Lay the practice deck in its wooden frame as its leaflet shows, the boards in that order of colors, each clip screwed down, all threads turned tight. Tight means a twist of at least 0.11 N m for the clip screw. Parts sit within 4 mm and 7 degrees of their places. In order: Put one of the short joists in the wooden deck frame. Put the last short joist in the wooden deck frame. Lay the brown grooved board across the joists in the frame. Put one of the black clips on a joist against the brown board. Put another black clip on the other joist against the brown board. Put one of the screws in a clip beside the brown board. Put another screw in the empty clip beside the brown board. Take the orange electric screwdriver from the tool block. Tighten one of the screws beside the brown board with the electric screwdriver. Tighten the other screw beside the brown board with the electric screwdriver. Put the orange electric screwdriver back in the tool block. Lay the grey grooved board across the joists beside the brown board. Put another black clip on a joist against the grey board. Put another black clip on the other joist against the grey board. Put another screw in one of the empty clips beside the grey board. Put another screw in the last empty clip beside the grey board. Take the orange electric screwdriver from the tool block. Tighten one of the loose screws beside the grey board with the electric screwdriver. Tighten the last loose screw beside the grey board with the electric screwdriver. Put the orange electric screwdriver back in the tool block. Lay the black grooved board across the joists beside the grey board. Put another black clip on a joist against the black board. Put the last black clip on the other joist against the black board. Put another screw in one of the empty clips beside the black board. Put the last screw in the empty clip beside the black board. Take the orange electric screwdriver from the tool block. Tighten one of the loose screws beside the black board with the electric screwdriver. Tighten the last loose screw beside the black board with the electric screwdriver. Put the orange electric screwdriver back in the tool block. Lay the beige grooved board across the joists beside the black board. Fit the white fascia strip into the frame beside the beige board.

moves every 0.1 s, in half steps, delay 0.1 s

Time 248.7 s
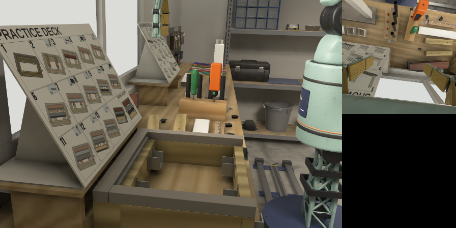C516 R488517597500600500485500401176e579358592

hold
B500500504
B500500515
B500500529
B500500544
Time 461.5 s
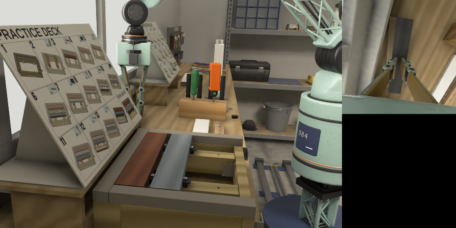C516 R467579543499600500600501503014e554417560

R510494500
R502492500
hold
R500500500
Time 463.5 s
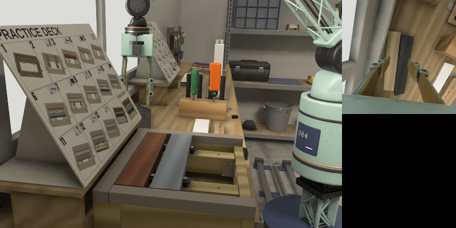C516 R467573553499600500600501503070e558413567

R517510481500500518500
R520514474500498525500
R527516471500498529500
R527514471500500529500
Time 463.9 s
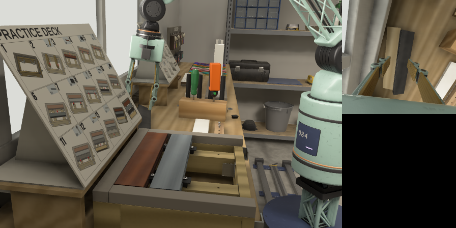C516 R472577548479598500598521503067e565406563

R524512475498500526500
R519512478499498520500
R516510485499498514500
R511506488500500510500
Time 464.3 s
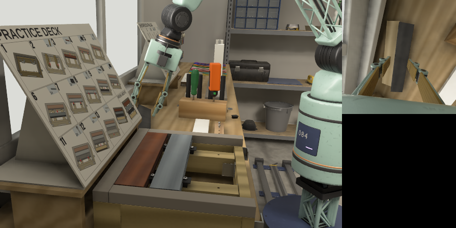C516 R476579544466594499594534504067e571403560

R506504491501500506500
R504506491499500504500
R503508497499500504500
R505506495499500504500
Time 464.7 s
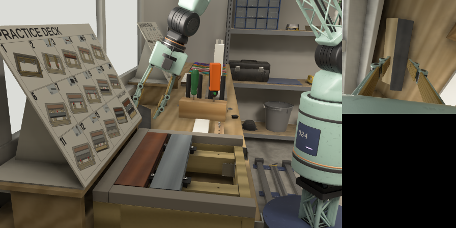C516 R477580542462592499592538504067e571402559

R503506495499500504500
hold
R502504499501500502500
R502504499501500504500
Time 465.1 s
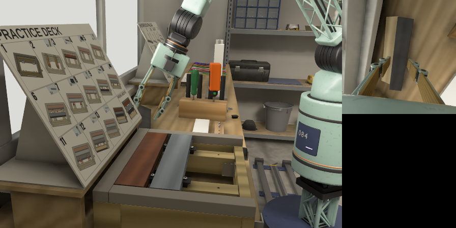C516 R477581541460592499591540504067e571403558

R499510498
R494516499
R492520498
R492518500
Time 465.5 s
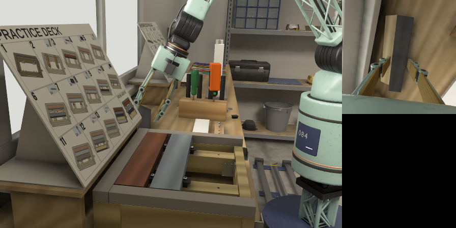C516 R476584541459591499591541504067e569405557

R492512500
R494508499
R498502500
hold
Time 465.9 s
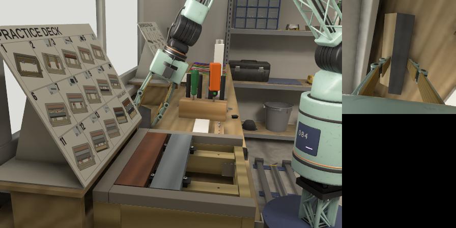C516 R475586541459591499591541504067e567406557

hold
R500500500500500500460
R500500500500500500460
R500500500500500500460
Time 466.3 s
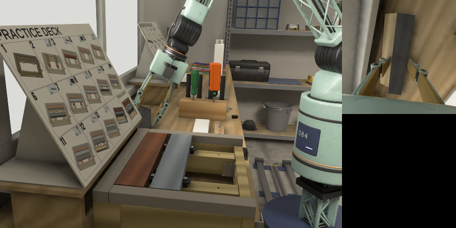C516 R475586541458591499591542504060e567406557

R500500500500500500460
R500500500500500500460
R500500500500500500490
R500500500500500500490
R500500500500500500490
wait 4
R502492500
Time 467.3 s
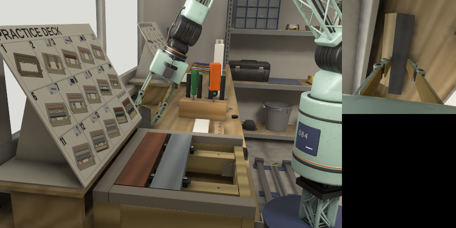C516 R475586541458591499591542504056e567406557

R502486500
R502486500500500498500
R500492500
R502494499501500496500
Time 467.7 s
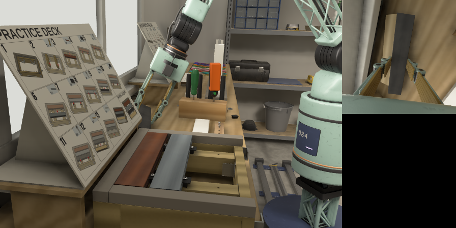C516 R476584541459591499591541504056e568405557

R499490498
R500494498499500496500
R499492498
R499492498499500496500
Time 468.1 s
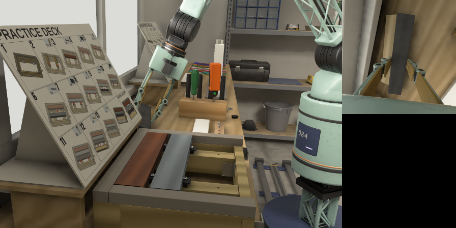C516 R476583540461592499592539504056e569404557

R500492500
R500492500501500494500
R499488498501500494500
R501488496500500492500
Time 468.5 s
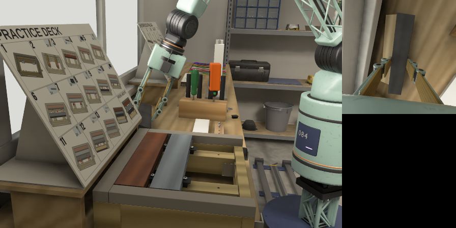C516 R476581540465594499593535504056e570404557

R499490494500500492500
R497486493501500488500
R498482491500500484500
R498476489501498478500
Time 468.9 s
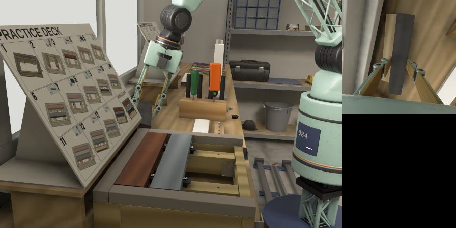C516 R475578538475597500597525504056e569404557

R499472485500498475500
R497472485500500473500
R497474487501500476500
R498480491500500482500
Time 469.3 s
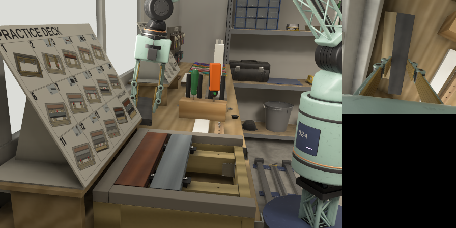C516 R475572536492600500600508505056e565408557

R499486496500500490500
hold
hold
R500500500500500500500
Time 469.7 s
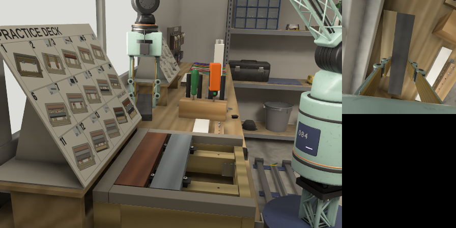C516 R475570535499600500600501505056e563410557

hold
R500498500
R502494499
R505470495
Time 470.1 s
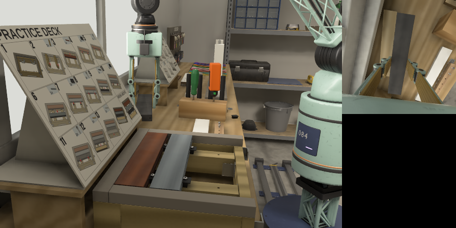C516 R475570534500600500600500505056e563410557

R511448486500502500500
R530448460500504500500
R546466433500504498500
R556484416502504499500
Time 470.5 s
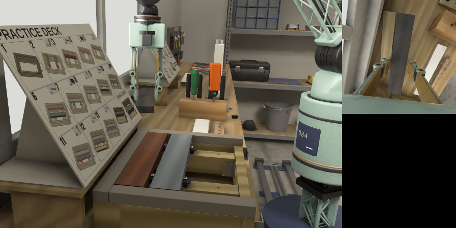C516 R481561526499600500600501502056e571404553

R559492411500504498500
R560498409499504498500
R559498411499504498500
R559498411496504499500
